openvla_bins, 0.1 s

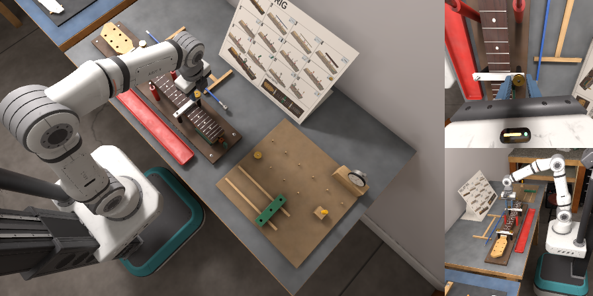R -86 -183 899, 2 31 95, 65 -73 22, 32. Camera 891, -2 -31 -95

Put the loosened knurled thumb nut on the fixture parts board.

128 129 128 129 142 171 73
